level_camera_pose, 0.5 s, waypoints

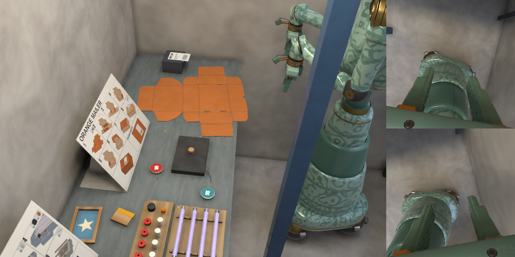R 486 987 1706, -12 99 3, 20 0 98, 45. L 422 987 1392, -12 99 3, 20 0 98, 45. Base. Camera 1968, 0 67 74, 100 -1 0
R622747677488599503520500598045 L606747598488599503520500598045 B500500500

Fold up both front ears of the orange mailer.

L605747598 B516501508
